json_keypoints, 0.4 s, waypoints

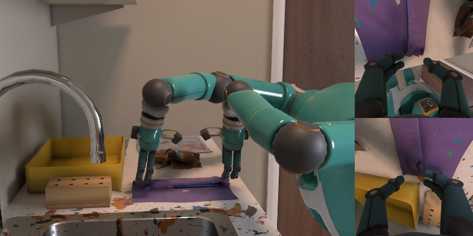R 609 31 58, 16 -34 -93, 3 94 -34, 40, tips 0 -29 146, 12 28 147, -12 28 147. L 380 37 61, 1 -44 -90, -4 -90 44, 40, tips 0 29 146, 12 -28 147, -12 -28 147. Base. Camera 637 1159 412, -11 -98 -18, -99 11 -1
{"right": {"points": [589.9, 71.1, 169.3, 608.0, 2.7, 67.8, 609.5, 59.0, 47.8], "thumb": [0.0, -29.0, 145.8], "index": [11.5, 27.8, 146.6], "middle": [-11.5, 27.9, 146.8]}, "left": {"points": [379.6, 89.6, 168.8, 379.1, 10.0, 74.2, 381.4, 63.6, 47.9], "thumb": [0.0, 28.9, 145.7], "index": [11.5, -28.0, 146.6], "middle": [-11.5, -28.0, 146.7]}, "base": [0.0, 0.0, 0.000]}

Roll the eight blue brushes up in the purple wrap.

{"right": {"points": [589.8, 72.4, 180.3, 607.9, 3.9, 78.9, 609.4, 60.4, 58.7], "thumb": [0.0, -29.1, 145.7], "index": [11.5, 27.9, 146.5], "middle": [-11.5, 28.0, 146.8]}, "left": {"points": [380.0, 92.7, 179.1, 379.5, 13.1, 84.5, 381.8, 66.8, 58.2], "thumb": [0.0, 29.0, 145.7], "index": [11.5, -28.1, 146.6], "middle": [-11.5, -28.1, 146.7]}, "base": [-0.1, 0.2, 0.000]}
